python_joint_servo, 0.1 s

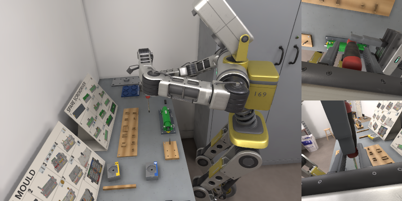R joints 51 31 -55 72 142 -74 -89, 468 -32 185, -24 97 -5, 97 24 0, 26. L joints 97 6 -89 75 -83 93 -97, 467 -28 215, 0 0 -100, 24 -97 0, 55. Torso joints 393. Base. Camera 128 903 758, 28 -81 -52, -96 -29 -7
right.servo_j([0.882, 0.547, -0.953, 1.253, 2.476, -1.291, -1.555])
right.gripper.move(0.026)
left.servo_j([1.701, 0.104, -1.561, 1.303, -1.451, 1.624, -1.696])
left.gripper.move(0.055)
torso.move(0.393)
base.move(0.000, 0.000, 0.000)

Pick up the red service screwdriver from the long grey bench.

right.gripper.move(0.018)
left.servo_j([1.704, 0.102, -1.564, 1.307, -1.455, 1.625, -1.691])
left.gripper.move(0.022)
